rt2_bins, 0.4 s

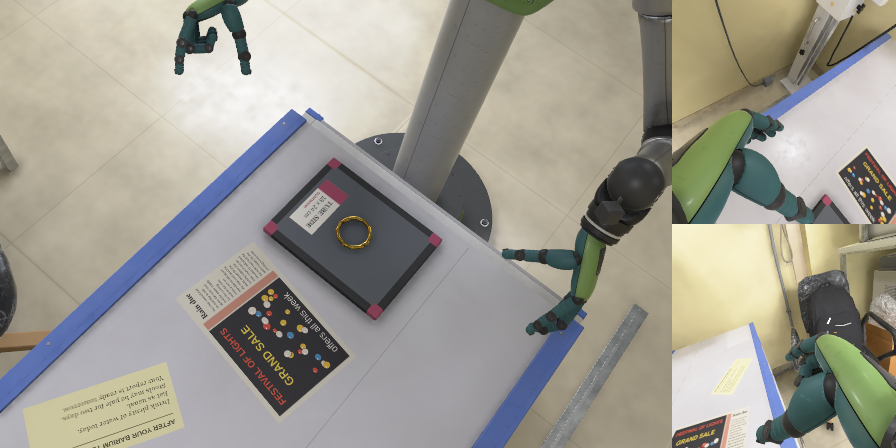R 518 -276 297, 66 49 -58, 68 -71 18, 62, tips 15 -6 124, 15 98 125, 6 43 74, -10 40 66, -21 39 60. L 547 309 239, 42 -63 -65, -54 -75 38, 96, tips 15 12 123, 21 -106 124, 4 -106 125, -13 -107 122, -28 -104 102. Camera 1062 191 1207, -42 -16 -90, -53 84 10

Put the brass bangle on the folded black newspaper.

0 126 177 95 134 140 150 169 128 141 116 128 114 114 128 128 128 128 128 128 128 128 128 128 128 128 128 128 128 0 128 128 128 128 128 128 128 128 128 128 128 128 128 128 128
